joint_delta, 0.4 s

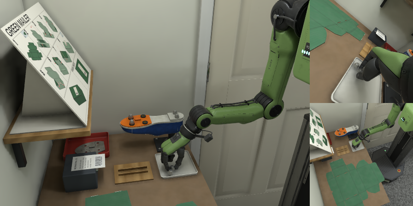R joints -4 3 100 -59 5, 465 -178 802, 1 0 -100, 100 -7 1, 6, tips 15 32 125, 16 61 126, 7 44 74, -10 40 66. Torso joints 794. Base. Camera 776 566 1494, -28 -84 -46, -95 31 0

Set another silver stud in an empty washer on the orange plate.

R500500505494500494t501513496i502488496m500500496r500500495 B500500500
